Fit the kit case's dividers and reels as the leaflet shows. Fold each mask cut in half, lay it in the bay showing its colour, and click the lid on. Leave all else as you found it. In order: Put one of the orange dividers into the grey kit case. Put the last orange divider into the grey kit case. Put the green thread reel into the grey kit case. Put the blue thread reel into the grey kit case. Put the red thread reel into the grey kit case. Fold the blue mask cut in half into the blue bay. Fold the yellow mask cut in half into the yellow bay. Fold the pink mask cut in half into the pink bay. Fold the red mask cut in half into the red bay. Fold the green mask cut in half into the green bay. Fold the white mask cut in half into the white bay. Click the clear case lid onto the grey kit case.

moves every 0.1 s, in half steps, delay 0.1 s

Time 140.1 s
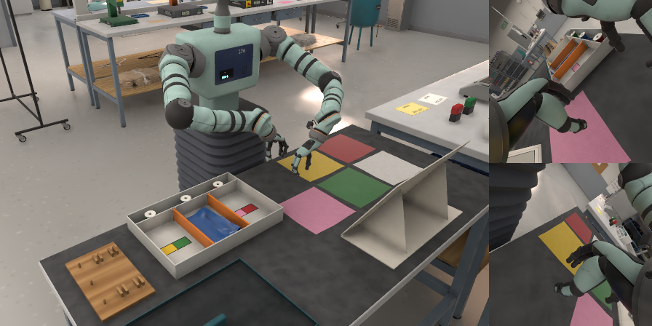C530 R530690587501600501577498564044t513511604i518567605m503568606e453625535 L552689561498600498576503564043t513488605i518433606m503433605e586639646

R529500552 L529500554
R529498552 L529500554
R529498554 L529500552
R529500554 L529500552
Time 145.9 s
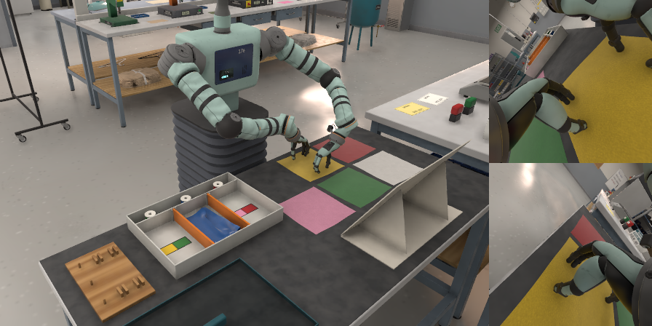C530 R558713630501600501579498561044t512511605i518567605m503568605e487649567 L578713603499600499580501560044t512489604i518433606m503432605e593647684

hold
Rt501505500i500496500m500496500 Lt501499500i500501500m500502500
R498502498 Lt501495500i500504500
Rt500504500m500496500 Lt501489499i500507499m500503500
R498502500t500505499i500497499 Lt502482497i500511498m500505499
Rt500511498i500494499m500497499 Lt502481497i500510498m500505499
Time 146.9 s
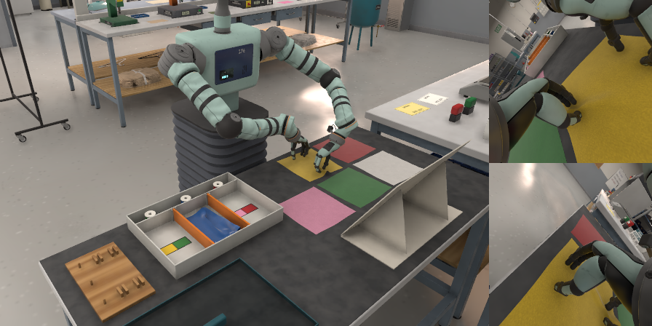C530 R558713630501600501580499561036t513513605i518561605m503562605e487649567 L578714603499600499580502560018t514472602i518445604m503439604e593647684

Rt500504500 Lt499515502i500495501m500497501
Lt499514502i500498501
Rt500504500 Lt499512501
Rt500505500 Lt500511501i500501500m501500500
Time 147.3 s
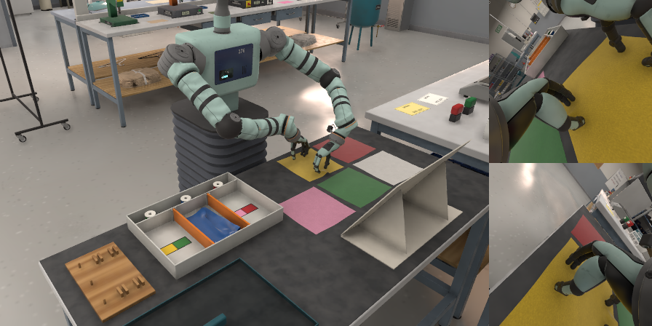C530 R557713630501600501580498561037t512513605i518563605m503563605e487650567 L578713603498600499580502560035t513483604i518436605m503436606e593647684

Rt500504500 Lt500507501i500502500m500501500
Rt500507500i500496500m500496500 Lt500501500
Rt500503499i500499500m500500501 Lt500494499i500505499m500502499
Rt501508499i500497500m500498500 Lt501487497i500508498m500505498
Rt501515497i500494499m500497499 Lt501482496i500511497m500506498
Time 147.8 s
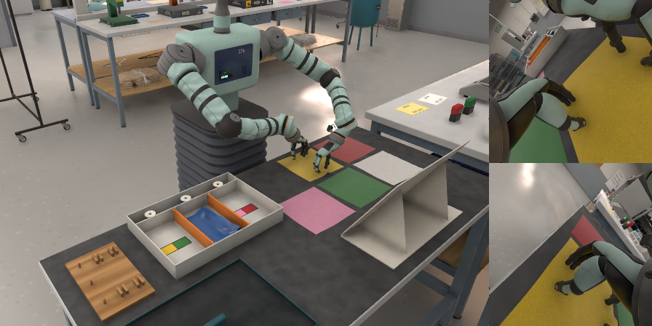C530 R557713630501600501580498561034t512514605i518561605m503561605e487649567 L578713603499600499580502560034t513484605i518438606m503437605e593647684

Rt502519496i499490498m500495498 Lm500505499
Rt501517496m500495498 Lt501486497i500506499m500504500
Rt501512497i500493498m500495499 Li500504500m500504500
R496498500t499490503i501506502m500502502 L496500500t499514504i500492503m500498502
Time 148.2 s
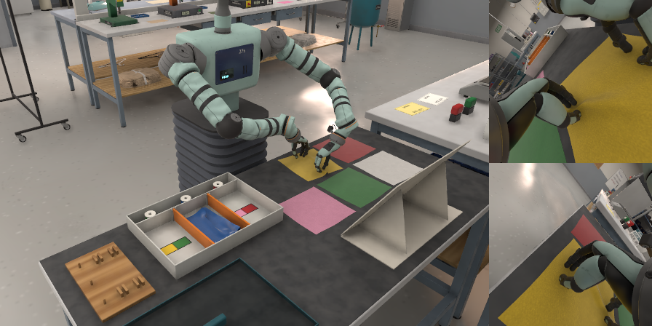C530 R558714630501600501579498561013t514530602i517553603m503557604e487650567 L578714603498600499580502560011t514469601i518449603m503443604e593647684

Rm500503502 Lt499519504
R498500500i500508502 Lt499514503m500496502
Rt499492502i500505501 Lt499512502i500494501
Rt500492502m500502501 Lt499510501i500495500
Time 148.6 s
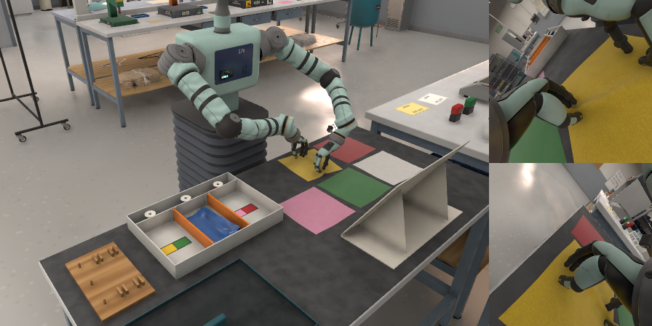C530 R557713630502600501580498561019t513526603i518556605m503558605e486650567 L578713603498600499580502560020t513475604i518444605m503442605e593647684

Rt500491502i500503501 Lt499511501i500495500m500498501
R498502498t500490501i500503500 Lt499512501
Rt499489501i500502500 Lt499512501i500499500
Li500501500m500497501
